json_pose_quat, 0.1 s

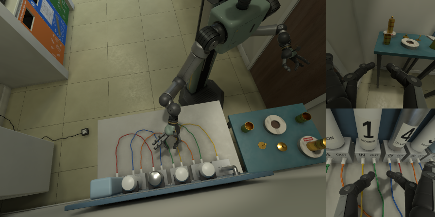R 425 -723 146, 61 -50 -61, -45 -86 25, 26, tips 0 -23 145, 23 100 132, 0 21 146, -23 102 129. L 434 317 131, 89 -31 -34, -34 -94 -2, 26, tips 0 23 145, 23 -102 129, 0 -21 147, -23 -100 132. Base. Camera 576 -814 1138, -36 17 -92, 53 84 -5
{"right": {"position": [0.425, -0.723, 0.146], "rotation": [0.211, 0.883, -0.164, 0.385], "gripper": 0.026, "thumb": [0.000, -0.023, 0.145], "index": [0.023, 0.100, 0.132], "middle": [0.000, 0.021, 0.146], "ring": [-0.023, 0.102, 0.129]}, "left": {"position": [0.434, 0.317, 0.131], "rotation": [0.093, 0.806, -0.146, 0.566], "gripper": 0.026, "thumb": [0.000, 0.023, 0.145], "index": [0.023, -0.102, 0.129], "middle": [0.000, -0.021, 0.147], "ring": [-0.023, -0.100, 0.132]}, "base": [0.000, 0.000, 0.000]}

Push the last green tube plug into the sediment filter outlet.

{"right": {"position": [0.410, -0.719, 0.162], "rotation": [0.209, 0.885, -0.164, 0.383], "gripper": 0.027, "index": [0.023, 0.104, 0.128], "middle": [0.000, 0.022, 0.146], "ring": [-0.023, 0.102, 0.130]}, "left": {"middle": [0.000, -0.021, 0.146], "ring": [-0.023, -0.103, 0.128]}}
